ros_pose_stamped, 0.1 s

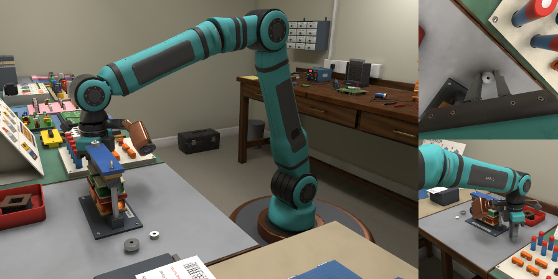R 756 -173 17, 0 0 -100, -79 -61 0, 28. Base. Camera 1139 605 390, -68 -67 -31, -70 71 1
pose: {position: {x: 0.7562, y: -0.1732, z: 0.0167}, orientation: {x: 0.898, y: -0.440, z: -0.002, w: 0.000}}
gripper: {position: 0.0282}
base: {forward: 0.0000, left: 0.0000, turn_left: 0.000}

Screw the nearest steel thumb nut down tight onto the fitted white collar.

pose: {position: {x: 0.7564, y: -0.1732, z: 0.0181}, orientation: {x: 0.898, y: -0.440, z: -0.001, w: 0.000}}
gripper: {position: 0.0225}
